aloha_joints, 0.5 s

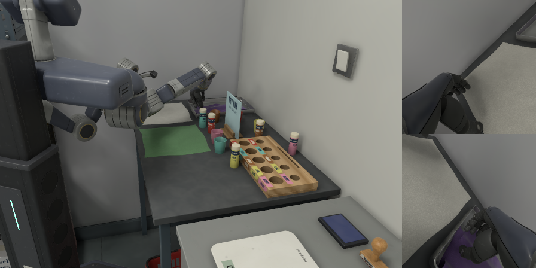R joints -8 76 56 47 -22 -82 -77, 711 -260 892, 15 -14 -98, 73 68 2, 31, tips 15 22 125, 21 68 126, 4 70 126, -13 69 122, -28 71 110. L joints -28 55 -3 74 -23 -98 40, 598 -8 911, 4 -5 -100, -95 -30 -2, 75, tips 15 -2 124, 21 -92 125, 4 -92 126, -13 -92 122, -28 -93 108. Torso joints 482. Base. Camera -693 -637 1451, 87 22 -44, 26 -96 3
[-0.489, 0.953, -0.060, 1.294, -0.406, -1.717, 0.691, 0.78, 0.015, -0.002, 0.124, 0.021, -0.092, 0.125, 0.004, -0.092, 0.126, -0.013, -0.092, 0.122, -0.028, -0.093, 0.108, -0.135, 1.324, 0.980, 0.823, -0.391, -1.425, -1.337, 0.33, 0.015, 0.022, 0.125, 0.021, 0.068, 0.126, 0.004, 0.070, 0.126, -0.013, 0.069, 0.122, -0.028, 0.071, 0.110, 0.482, 0.000, 0.000, 0.000]

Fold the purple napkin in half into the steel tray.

[-0.489, 0.954, -0.060, 1.293, -0.406, -1.717, 0.691, 0.78, 0.015, -0.002, 0.124, 0.021, -0.092, 0.125, 0.004, -0.092, 0.126, -0.013, -0.093, 0.122, -0.028, -0.094, 0.108, -0.122, 1.326, 0.973, 0.828, -0.386, -1.469, -1.377, 0.25, 0.015, 0.027, 0.125, 0.021, 0.066, 0.125, 0.004, 0.065, 0.125, -0.013, 0.067, 0.122, -0.027, 0.068, 0.110, 0.482, 0.000, 0.000, 0.000]
